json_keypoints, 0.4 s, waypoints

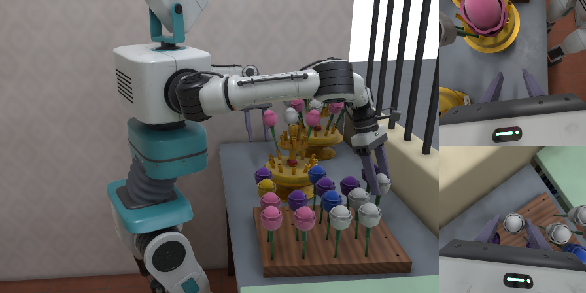R 554 -370 154, 12 -32 -94, -93 -36 0, 70. L 479 179 142, -11 -40 -91, -96 27 -1, 54. Base. Camera -320 -1118 704, 41 84 -36, 89 -45 -3
{"right": {"points": [539.0, -331.7, 266.9, 595.3, -353.8, 153.9, 511.8, -386.3, 154.2]}, "left": {"points": [491.6, 227.8, 250.7, 443.0, 189.4, 141.4, 514.6, 169.4, 141.9]}, "base": [0.0, 0.0, 0.000]}

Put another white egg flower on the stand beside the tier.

{"right": {"points": [536.7, -331.4, 266.9, 584.2, -356.8, 153.9, 518.4, -382.5, 154.1]}, "left": {"points": [491.7, 227.7, 250.6, 443.0, 189.3, 141.4, 514.5, 169.3, 141.8]}, "base": [-0.2, 0.0, 0.000]}
